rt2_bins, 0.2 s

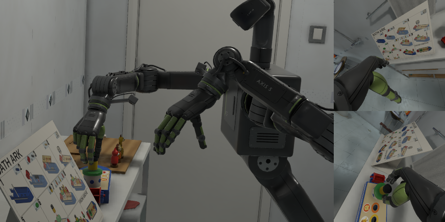R 512 64 129, 0 0 -100, 37 93 0, 43, tips 15 18 124, 24 75 125, 6 76 125, -10 40 65, -21 39 59. L 296 402 267, -1 0 -100, -94 -35 0, 96, tips 15 12 123, 21 -106 124, 4 -106 125, -13 -107 122, -28 -104 102. Base. Camera 456 1646 613, -10 -97 -21, -99 8 6

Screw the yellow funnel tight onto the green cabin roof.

0 128 128 128 127 129 192 140 128 128 128 128 128 128 128 128 128 128 128 129 128 128 128 128 128 128 128 128 128 0 128 128 128 128 128 128 128 128 128 128 128 128 128 128 128 128 128 128
